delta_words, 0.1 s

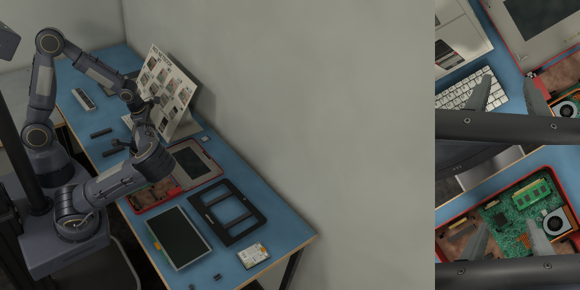R -280 1081 980, -29 96 -1, -17 -4 98, 52. L -229 1057 1197, 34 94 2, -1 2 -100, 44. Base. Camera 1160, 3 68 73, 100 -5 0

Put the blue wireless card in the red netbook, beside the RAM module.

R right 24 up 5 near 17 tipaway 2 cw 8 tipright 2 open 32 L right 27 down 1 near 28 tipaway 1 ccw 6 B500500500
